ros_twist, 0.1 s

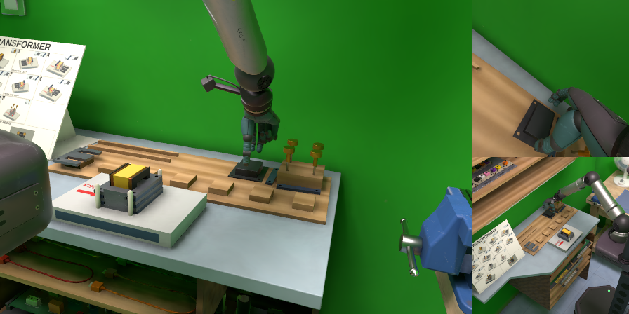R 727 -113 58, 1 1 -100, 100 7 1, 81, tips 15 -1 125, 23 95 125, 6 95 125, -10 40 66, -21 39 60. Base. Camera -103 -341 361, 89 29 -34, 33 -94 6

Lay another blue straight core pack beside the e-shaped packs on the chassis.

twist: {linear: {x: -0.007, y: 0.009, z: -0.089}, angular: {x: 0.00, y: 0.00, z: 0.00}}
gripper: {position: 0.081}
thumb: {thumb_x: 0.000, thumb_y: 0.000, thumb_z: 0.000}
index: {index_x: 0.000, index_y: 0.000, index_z: 0.000}
middle: {middle_x: 0.000, middle_y: 0.000, middle_z: 0.000}
ring: {ring_x: 0.000, ring_y: 0.000, ring_z: 0.000}
little: {little_x: 0.000, little_y: 0.000, little_z: 0.000}
cmd_vel: {linear: {x: 0.000, y: 0.000}, angular: {z: 0.00}}
